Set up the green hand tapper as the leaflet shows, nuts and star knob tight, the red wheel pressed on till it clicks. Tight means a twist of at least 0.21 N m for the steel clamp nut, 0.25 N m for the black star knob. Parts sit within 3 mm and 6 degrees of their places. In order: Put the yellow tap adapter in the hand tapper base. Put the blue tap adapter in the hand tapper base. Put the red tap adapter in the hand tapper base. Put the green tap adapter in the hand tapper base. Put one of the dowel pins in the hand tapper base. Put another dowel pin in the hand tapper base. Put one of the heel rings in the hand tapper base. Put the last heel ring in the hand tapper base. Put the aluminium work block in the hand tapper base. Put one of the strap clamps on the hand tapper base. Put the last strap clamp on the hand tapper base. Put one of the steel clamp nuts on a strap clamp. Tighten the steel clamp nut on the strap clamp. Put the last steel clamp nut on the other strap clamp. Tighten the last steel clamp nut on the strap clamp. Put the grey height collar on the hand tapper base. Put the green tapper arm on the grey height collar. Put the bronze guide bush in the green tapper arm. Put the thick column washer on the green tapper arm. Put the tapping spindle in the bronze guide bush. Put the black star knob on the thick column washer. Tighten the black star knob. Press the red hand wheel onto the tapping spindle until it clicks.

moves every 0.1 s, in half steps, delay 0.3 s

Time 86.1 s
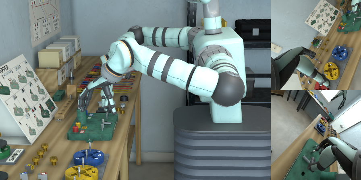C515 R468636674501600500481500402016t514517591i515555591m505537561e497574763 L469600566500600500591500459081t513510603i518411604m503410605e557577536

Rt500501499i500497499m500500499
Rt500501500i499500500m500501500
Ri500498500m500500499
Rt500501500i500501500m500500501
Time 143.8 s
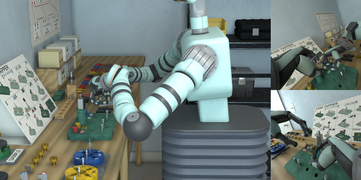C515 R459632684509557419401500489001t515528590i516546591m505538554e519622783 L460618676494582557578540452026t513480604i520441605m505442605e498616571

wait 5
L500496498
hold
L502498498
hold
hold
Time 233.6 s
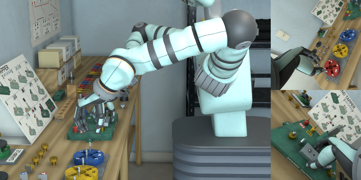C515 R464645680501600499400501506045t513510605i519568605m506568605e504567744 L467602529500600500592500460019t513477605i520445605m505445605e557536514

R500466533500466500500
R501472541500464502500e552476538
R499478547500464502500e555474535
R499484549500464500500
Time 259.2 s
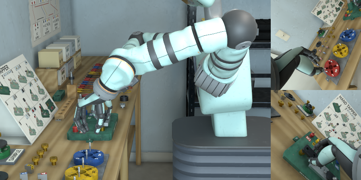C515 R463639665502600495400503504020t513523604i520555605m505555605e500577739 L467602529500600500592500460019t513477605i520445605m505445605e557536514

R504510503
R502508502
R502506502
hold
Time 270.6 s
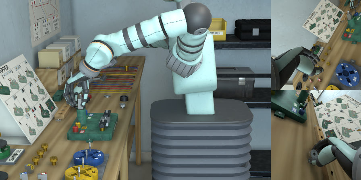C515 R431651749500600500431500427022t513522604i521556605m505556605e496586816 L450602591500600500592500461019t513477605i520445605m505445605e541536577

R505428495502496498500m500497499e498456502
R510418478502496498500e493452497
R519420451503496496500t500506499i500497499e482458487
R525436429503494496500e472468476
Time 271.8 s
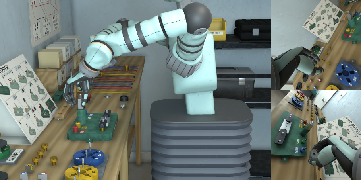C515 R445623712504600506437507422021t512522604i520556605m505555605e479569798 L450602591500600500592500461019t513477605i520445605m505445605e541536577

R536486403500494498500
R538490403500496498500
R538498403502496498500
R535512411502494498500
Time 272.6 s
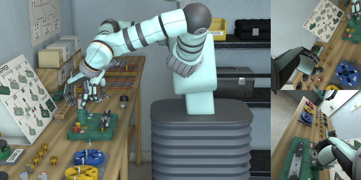C515 R461625670507599511444513418021t512521604i520556605m505555606e467567758 L451602591500600500592500461019t513477605i520445605m505445605e541535577

R502528500
R502516502
hold
hold
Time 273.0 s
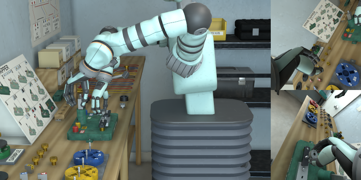C515 R463634665508599511446514417021t512521604i520556605m505555606e467574753 L450602591500600500592500461019t513477605i520445605m505445605e541535577

R504496503
hold
hold
hold
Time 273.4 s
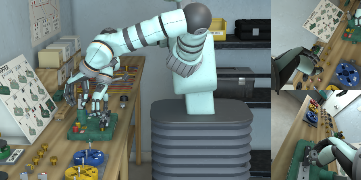C515 R463635665508599511445513417021t512521604i520556605m505555606e467574753 L451602591500600500592500461019t513477605i520445605m505445605e541535577

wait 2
R502502500504500503500
R502508500507500503500
R504508503
R504504503
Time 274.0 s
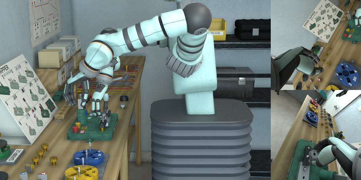C515 R463636665507599512445514417021t512521604i520556605m505555606e467574753 L451602591500600500592500461019t513477605i520445605m505445605e541535577

R503502505
R505500507
R505500507493500505500
R505500505488500510500
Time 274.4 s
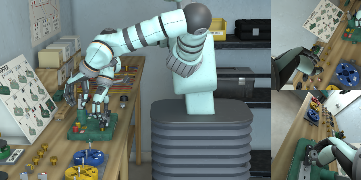C515 R463637666506599514445515418021t512521604i520556605m505555606e467575752 L451602591500600500592500461019t513477605i520445605m505445605e541535577

R505500505486500512500
R505502505486500510500
hold
hold
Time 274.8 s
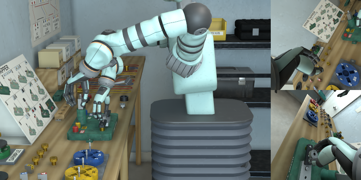C515 R463638666501600507445506417021t512522604i520556605m505555606e467577756 L451602591500600500592500461019t513477605i520445605m505445605e541535577

hold
hold
hold
hold
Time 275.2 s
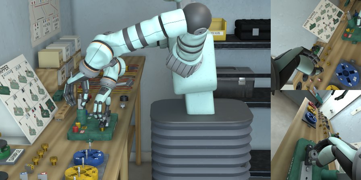C515 R463639666499600503445502417021t512521604i520556605m505555606e467579757 L450602591500600500592500461019t513477605i520445605m505445605e541535577

R502496502
R502496502500524502500
R504496503500568502500
R504496503498598502500t501507499i499496499m500496498
R504496503499608504500t501508499
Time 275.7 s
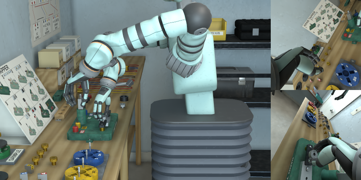C515 R463639666498600503438502421021t513521604i520556605m505555606e467579756 L451602591500600500592500461019t513477605i520445605m505445605e541535577

R504496503499610506500e517456395
R504496503499608506500
R504496503501584504500
R504494503502540502500
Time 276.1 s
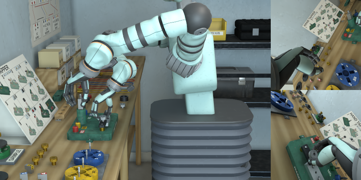C515 R463639666499600502401500489021t512522605i520556605m505555605e469573738 L451602591500600500592500461019t513477605i520445605m505445605e541536577

hold
R502496502
hold
Rt502507498
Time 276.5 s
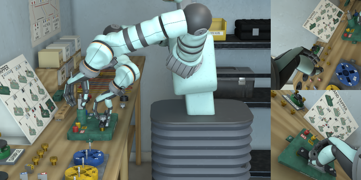C515 R464639666499600503404498527021t512522605i520556605m505555605e473568727 L450602591500600500592500461019t513477605i520445605m505445605e541536577

R502496502498498500500t501503499i500498499m500498499
R502496502494492499500t499500500i500499500m500499500
R502496502494466497500t500499500i500501500m500501500
R502496502498426498500t500499500i500502500m500502500
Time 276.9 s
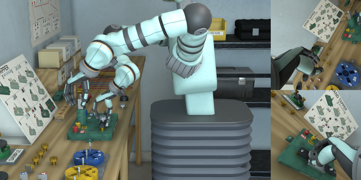C515 R464639666499600502403498526022t512521604i520556605m505555605e473568728 L451602591500600500592500461019t513477605i520445605m505445605e541536577

R502496500500402500500t500498500i500503500m500503500
R502498502500396500500t500497500i500503500m500503500
R504498503498394500500t500496500i500504500m500505500
R504498503498392500500
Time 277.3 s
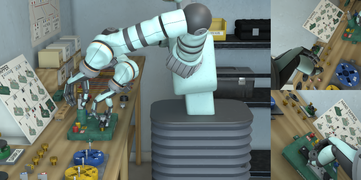C515 R463638666500600501403500477026t512520605i520558605m505557605e468575742 L451602591500600500592500461019t513477605i520445605m505445605e541536577

R502498502498392500500t501499500
R502498502498396498500
R500498502498400498500
R498496500498400500500
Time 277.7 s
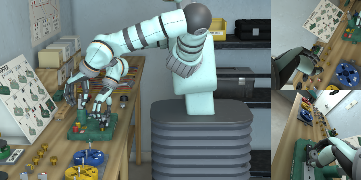C515 R464639667500600501451501413033t512516605i520562605m505562605e467581759 L451602591500600500592500461019t513477605i520445605m505445605e541536577

R500494500498398498500
R502496500498396498500
R504496499498394498500
R504496499500394498500
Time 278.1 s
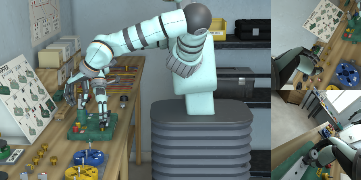C515 R463639667499600501526502404033t513516605i520562605m505562605e467585759 L451602591500600500592500461019t513477605i520445605m505445605e541536577

R504496501500392498500
R504496501500392498500
R506496499502410500500e528470395
R506496501502452500500
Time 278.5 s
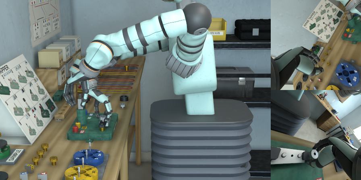C515 R463639667500600499589500454033t513516605i520562605m505562605e470589741 L450602591500600500592500461019t513477605i520445605m505445605e541536577

R504494503
hold
hold
hold
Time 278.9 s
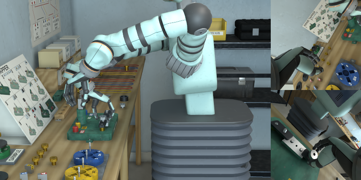C515 R464639666501600500600499494033t513516605i520562605m505562605e474586728 L451602590500600500592500461019t513477605i520445605m505445605e541535577

Rt500503500i500498500m500498500
Rt500506500i500495500m500495500
Rm500495500
Rt500505500i500495500m500495500
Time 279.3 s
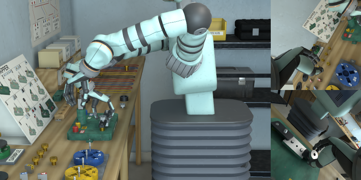C515 R463638666500600500600500494033t513517605i520562605m505562605e474586728 L450602591500600500592500461019t513477605i520445605m505445605e541536577

Rt500500499i500495500m500495500
Ri500495500m500499500
Rt500504499i499499500m500498499
R502498502t501510498i499498499m500497498
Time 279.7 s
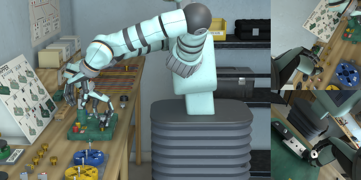C515 R463638666500600500600500493024t513521605i521557605m505557606e474586728 L450602591500600500592500461019t513477605i520445605m505445605e541536577

Rt501514497i499496498m500495497
Rt501514497i499494498m500494498
R504496503500502502500t501512497
R504498503500536502500
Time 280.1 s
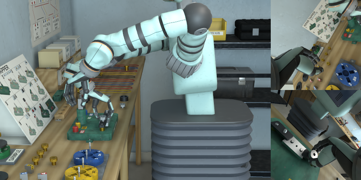C515 R463639666500600500600500493022t513522604i520556605m505557605e474586728 L451602591500600500592500461019t513477605i520445605m505445605e541536577

R504498503500582500500t500512497e478524583
R501496504500604500500
R502498502498608500500
R502498502498608500500
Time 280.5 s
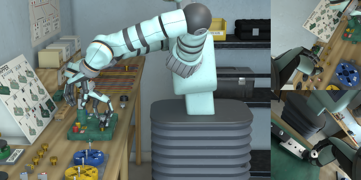C515 R463639666499600501593501464021t513522604i520556605m505556605e471588737 L451602591500600500592500461019t513477605i520445605m505445605e541535577

R502498502498608500500
R500498502498604502500
R502498502498598502500
R502498502498594500500t503511498e496438501
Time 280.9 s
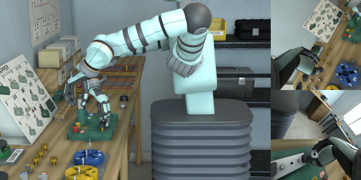C515 R463639666500600501535501407021t511523604i520556605m505557605e468586757 L451602591500600500592500461019t513477605i520445605m505445605e541536577

R504498503498594500500
R502498502498596500500
R502498502500602502500e501490449
R502496502500606502500
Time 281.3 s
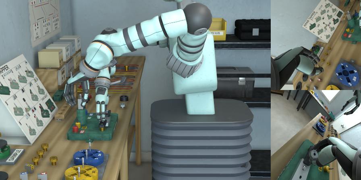C515 R464639666500600501463501407021t512523604i520556605m505557605e467574759 L451602591500600500592500461019t513477605i520445605m505445605e541536577

R502498500500608502500
R502498500502608502500e517466395
R502498502504608501500
R502496502504596501500
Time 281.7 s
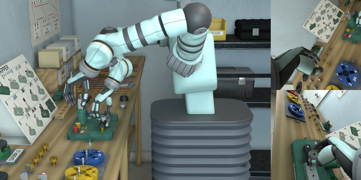C515 R464639666501600499407501462021t513523605i520556605m505556605e468572745 L451602591500600500592500461019t513477605i520445605m505445605e541535577

R502496502502554502500
R502496502502516502500
hold
hold
